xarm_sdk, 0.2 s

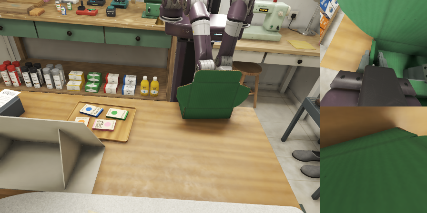R 521 -60 837, -17 -1 -98, 5 -100 0, 60. L 541 85 851, 70 10 -71, 11 -99 -4, 26. Base. Camera 1343 -243 1473, -78 2 -62, -3 100 7
right.set_servo_cartesian([521.3, -59.8, 836.8, -180.0, 9.9, 2.7])
right.set_gripper_position(542)
left.set_servo_cartesian([541.1, 85.2, 851.0, -176.9, -44.9, 4.2])
left.set_gripper_position(238)
base.move(0.0, 0.0, 0.0)

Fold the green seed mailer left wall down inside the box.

right.set_servo_cartesian([518.9, -60.1, 826.4, -179.9, 10.5, 2.9])
right.set_gripper_position(543)
left.set_servo_cartesian([542.4, 86.8, 848.3, -174.8, -45.4, 3.2])
left.set_gripper_position(147)
